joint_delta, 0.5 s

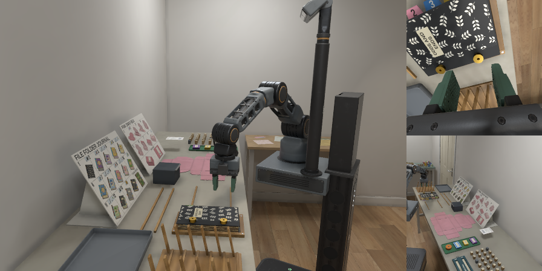R joints -82 51 65 0 65 154, 145 577 161, 0 -1 -100, -95 -31 0, 50. Torso joints 576. Base. Camera -324 1509 581, 50 -84 -22, -86 -51 1

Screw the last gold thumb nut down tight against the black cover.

done
